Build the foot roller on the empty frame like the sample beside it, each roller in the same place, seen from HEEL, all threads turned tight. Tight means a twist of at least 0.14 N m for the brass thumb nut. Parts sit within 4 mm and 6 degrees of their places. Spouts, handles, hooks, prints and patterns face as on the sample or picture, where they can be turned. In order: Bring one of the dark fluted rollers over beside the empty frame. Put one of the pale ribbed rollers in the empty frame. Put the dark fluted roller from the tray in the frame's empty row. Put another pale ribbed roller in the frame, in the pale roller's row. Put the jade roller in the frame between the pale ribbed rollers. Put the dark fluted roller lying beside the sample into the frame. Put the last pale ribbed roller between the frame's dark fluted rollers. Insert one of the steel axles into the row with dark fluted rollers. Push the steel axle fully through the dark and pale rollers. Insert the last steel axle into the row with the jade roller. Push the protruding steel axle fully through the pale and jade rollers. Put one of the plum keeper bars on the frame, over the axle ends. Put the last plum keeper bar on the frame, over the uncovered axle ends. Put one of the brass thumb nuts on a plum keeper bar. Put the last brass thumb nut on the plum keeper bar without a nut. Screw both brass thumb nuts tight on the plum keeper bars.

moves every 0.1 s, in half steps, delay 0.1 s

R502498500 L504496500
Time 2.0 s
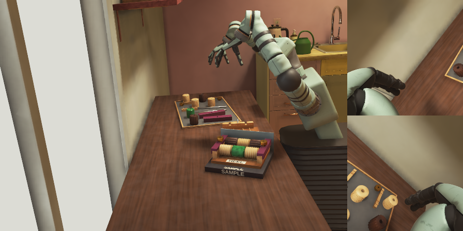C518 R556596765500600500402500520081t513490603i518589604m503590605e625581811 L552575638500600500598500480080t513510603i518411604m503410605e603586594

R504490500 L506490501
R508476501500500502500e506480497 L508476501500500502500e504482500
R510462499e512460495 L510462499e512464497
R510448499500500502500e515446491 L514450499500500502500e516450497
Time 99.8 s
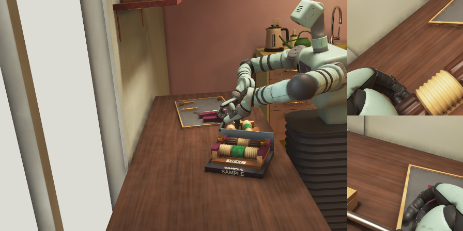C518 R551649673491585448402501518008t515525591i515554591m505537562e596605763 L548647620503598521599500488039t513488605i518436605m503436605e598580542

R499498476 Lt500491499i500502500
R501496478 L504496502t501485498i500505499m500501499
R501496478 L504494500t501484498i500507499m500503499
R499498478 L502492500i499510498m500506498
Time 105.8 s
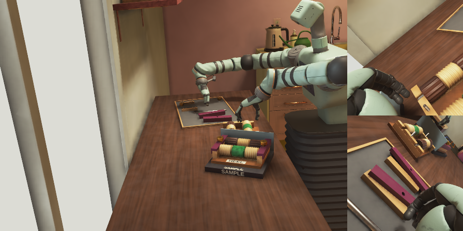C518 R531645722500600499506499400008t515525591i515554591m505537562e597599766 L564626605503598521599500488052t513493605i518429605m503428605e625566531

hold
hold
R502506500
R502518500
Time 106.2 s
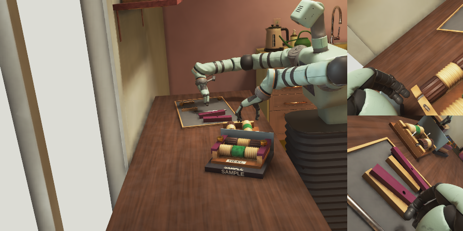C518 R531645723500600500506500400008t515525591i515554591m505537562e597599766 L564626605503598521599500488052t513493605i518429605m503428605e625566531

R502528500
R500534502
R500528502
R502520500
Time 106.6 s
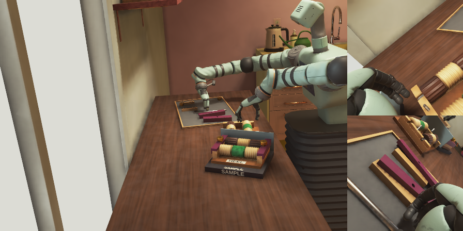C518 R531652723500600500506500400008t515525591i515554591m505537562e597602765 L564626605503598521599500488052t513493605i518429605m503428605e625566531

R502514500
R502510500
R502504500
hold
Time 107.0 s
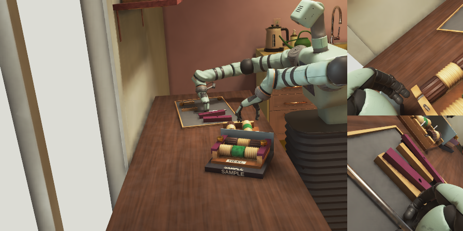C518 R531655723500600500506500400008t515525590i515554591m505537562e596604764 L565626605503598521599500488052t513493605i518429605m503428605e625566531

hold
Rt500502500i500498501
Rt500504500i500496501
hold
Ri500496500
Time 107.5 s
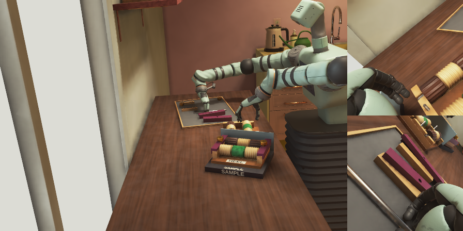C518 R531655723500600500506500400005t515527590i515552591m505537562e596604764 L565626605503598521599500488052t513493605i518429605m503428605e625566531

Rt500502500i500496500
Ri500496500
Rt500502500i501496501
Rt500503500i500498501
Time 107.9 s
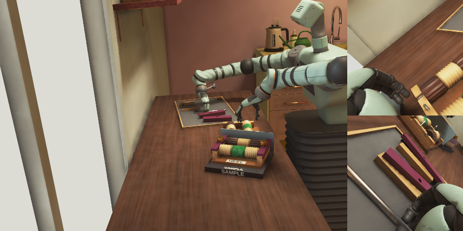C518 R531655723500600500506500400000t515529590i515548591m505537562e596604764 L565626605503598521599500488052t513493605i518429605m503428605e625566531

Rt500502499i500498499
Rt501509495i501492495m500500498
Rt502515490i503487490m500500497
Rt502516490i503486490
Rt502516491i503485490m500500497
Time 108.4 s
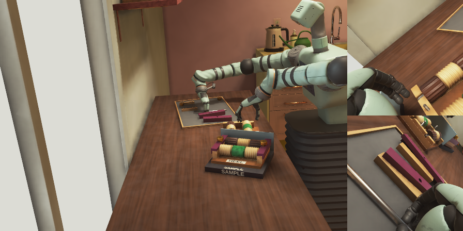C518 R531655723500600500506500400000t515532589i516546591m505537560e596604764 L564626605503598521599500488052t513493605i518429605m503428605e625566531

Rm500500497
Ri503484490
Rm500500497
hold
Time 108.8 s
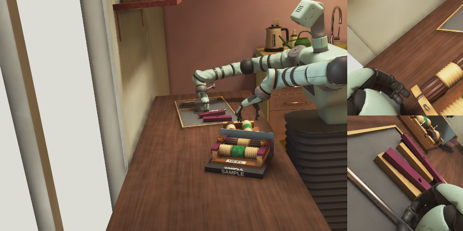C518 R531655723500600500506500400000t515532589i516546591m505537557e596604764 L564626605503598521599500488052t513493605i518429605m503428605e625566531

L502496502
R502494502m500500498 L502490502
R502488502 L502482500
R502480502 L502478500
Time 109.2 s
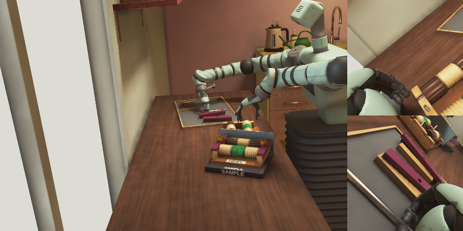C518 R531655723500600500506500400000t515532590i516546591m506537555e596604764 L565625605503598521599500487052t513493605i518429605m503428605e625566531

R504474500i503485488m500501498 L502480502
R504462500 L502486500
R502452500
R502442500e494466501
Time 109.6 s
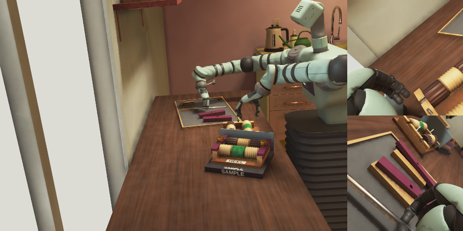C518 R531649723500600500506500400000t515532590i516546591m506538553e597602765 L564622605503598520599500487052t513493605i518429605m503428605e626565530

R502440500500498500500
R504452500
R504470500
R502484500
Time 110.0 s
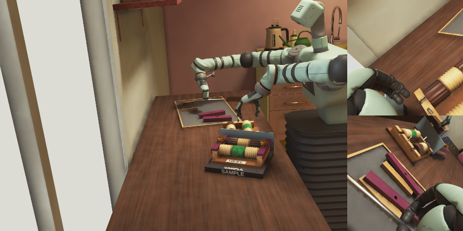C518 R531638723500600500507500400000t515532590i516546591m506538553e596595766 L564622605503598521599500488052t513493605i518429605m503428605e626565530

hold
hold
hold
B500496500
B500485500
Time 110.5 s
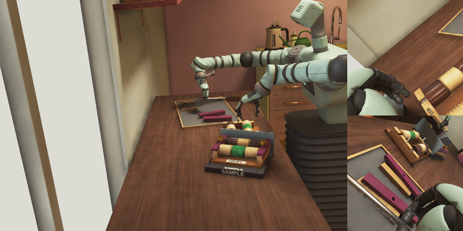C518 R531637723500600500507500400000t515532590i516546591m506538553e596594766 L564622605503598521599500488052t513493605i518429605m503428605e626565530

B499470500
B499457500
R504500518 B499449500
R503498510 B499446500
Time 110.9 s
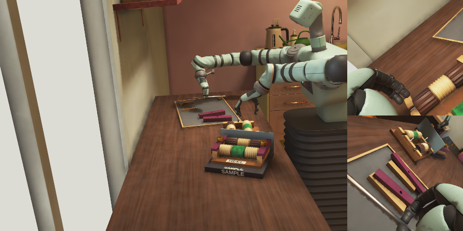C518 R532637734500600501507501400000t515532590i516546591m506538553e597594778 L565622616503598521599500488052t513493605i517429605m503428605e626565543

B499450499
B499460499
B499474500
B500489500
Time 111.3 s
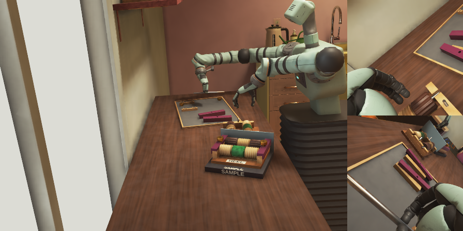C518 R534637758500600499506499400000t515532590i516546591m506538553e599594799 L567621640503598520599500487052t513493605i517429605m503428605e629565564

hold
hold
Rt503515492i503484488 L502498500
hold
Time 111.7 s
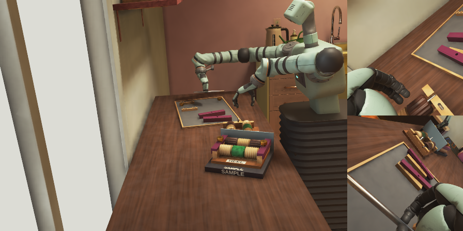C518 R534637759500600500507500400000t515532590i516546591m506538553e599594802 L567622640503598521599500487052t513493605i517429605m503428605e629565567

hold
hold
hold
hold
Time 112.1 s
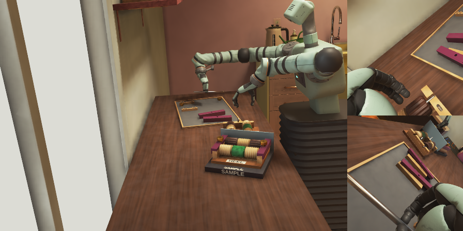C518 R534637760500600500506500400000t515532590i516546591m506538553e599594802 L567622642503598520599500487052t513493605i517429605m503428605e629565567

hold
R509498489500506500500 L501498488i500499500
R515498476500516500500 L501500474
R525498455500530500500 L500502452
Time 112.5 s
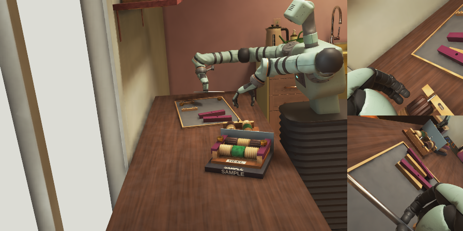C518 R534637758500600500505500400000t515532590i516546591m506538553e600594803 L567622640503598521599500487052t513493605i518429605m503428605e630565566

R534500435500540500500 L497504428
R541502421500548500500 L495508406
R544500412500554500500 L493508394
R545500410498556500500 L494508402
